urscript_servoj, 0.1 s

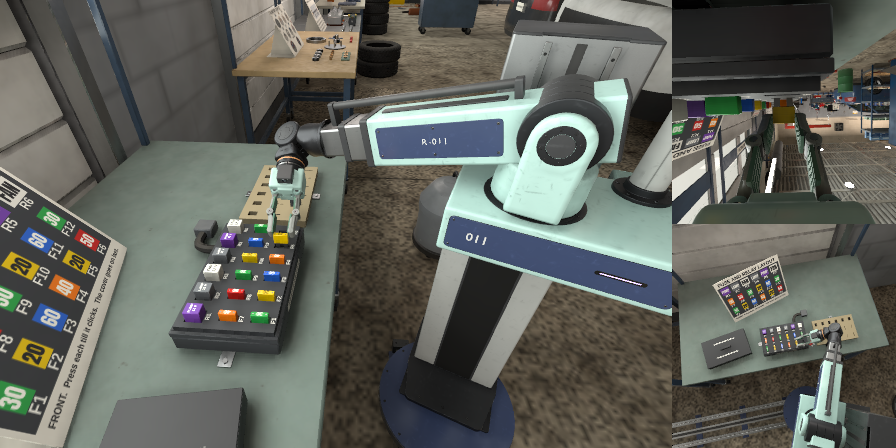R joints 94 74 35 35 57 -106 63, 205 -429 97, 84 35 -42, -38 92 0, 28. Torso joints 709. Base. Camera 646 -88 537, -71 -35 -62, -44 90 0
servoj([1.6407, 1.2915, 0.035, 0.035, 1.0026, -1.8480, 1.1042])
rq_move(181)
set_torso([0.709])
set_base([0.000, 0.000, 0.0000])

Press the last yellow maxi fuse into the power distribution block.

servoj([1.6403, 1.2672, 0.037, 0.037, 0.9959, -1.8346, 1.0829])
rq_move(206)
